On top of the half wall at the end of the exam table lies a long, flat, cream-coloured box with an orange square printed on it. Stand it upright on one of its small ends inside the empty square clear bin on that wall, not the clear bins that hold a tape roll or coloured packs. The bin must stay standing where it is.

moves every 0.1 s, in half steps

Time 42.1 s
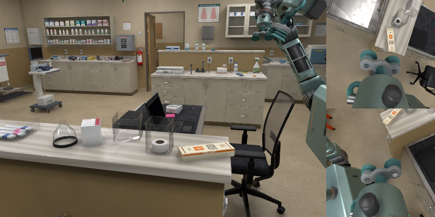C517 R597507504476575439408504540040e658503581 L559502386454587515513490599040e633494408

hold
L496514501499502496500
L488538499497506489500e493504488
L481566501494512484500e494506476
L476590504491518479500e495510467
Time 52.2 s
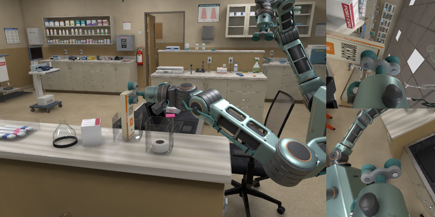C517 R598506504476575438409504540040e658504580 L474546454405499530501400499000e577578389

Re497494510
Le499508502
Le499510504
Le499512504
Le499510504
Le499510504
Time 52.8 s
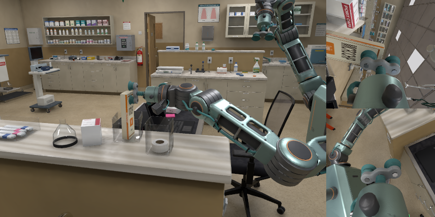C517 R598507504476575438408504540040e658503581 L474546454405499530501400499000e577577389

Le499510504
L496508501498500499530e497510503
hold
hold
hold
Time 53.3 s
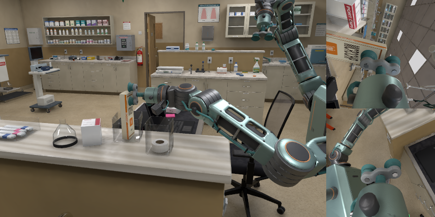C517 R598507504476575439409504540040e658504581 L474547454405501531499400500040e577578390

L501498498501500502500
hold
L506494500
L511492499
L522488494
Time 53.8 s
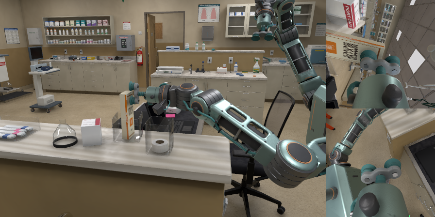C517 R597507504476575438409504540040e658503581 L475546454405500530500400500040e577578389

R500500500 L539484488
L550476485e512504470
L549470487e507510481
L543466487e504514493
L536466489e499512498
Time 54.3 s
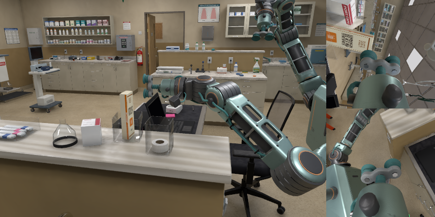C517 R598507504476575439408504540040e658503581 L487539450405499530501400499040e580580383

L529470493e498506501
L522478496e497506503
L514484496e497504503
hold
hold
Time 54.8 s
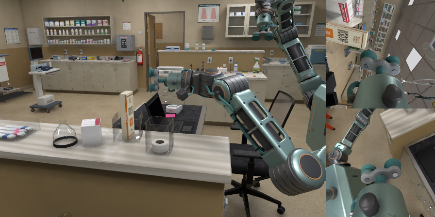C517 R598507504476575438409504540040e657503582 L492535448405499530500400500040e580581384

hold
hold
hold
hold
hold
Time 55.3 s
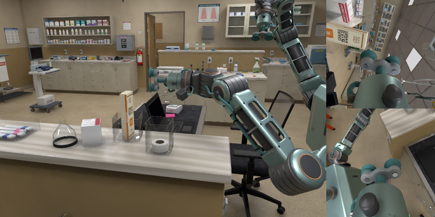C517 R597507504476575439409504540040e657503582 L491535449405499530500400500040e580581384

hold
hold
hold
